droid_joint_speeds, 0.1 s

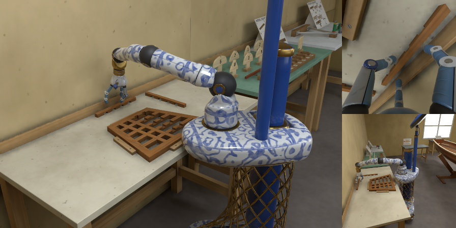R joints 30 72 -53 53 55 69 -29, 480 -497 60, 8 -7 -99, 72 -68 11, 84, tips 0 -16 147, 58 33 146, -58 33 146. Torso joints 592. Base. Camera 472 1311 791, -14 -90 -42, -99 16 -1

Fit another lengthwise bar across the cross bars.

[0.19, 0.20, 0.00, -0.46, 0.02, 0.06, 0.39, 0.41, 0.000, 0.000, 0.000, 0.000, 0.000, 0.000, 0.000, 0.000, 0.000, -0.001, 0.000, 0.000, 0.00]
